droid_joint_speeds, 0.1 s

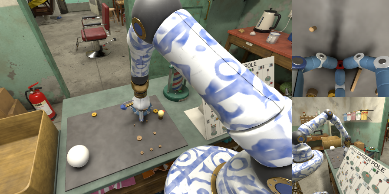R joints -12 55 -20 99 31 33 9, 535 -26 8, -1 0 -100, 81 -58 0, 13, tips 0 -15 132, 12 7 132, -13 7 132. Torso joints 590. Base. Camera 113 249 589, 61 -44 -66, -59 -80 -1

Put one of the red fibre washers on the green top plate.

[-0.05, -0.23, -0.08, 0.12, -0.07, 0.11, 0.03, 1.00, 0.000, 0.000, 0.000, 0.000, 0.000, 0.000, 0.000, 0.000, 0.000, 0.001, 0.000, 0.000, 0.00]
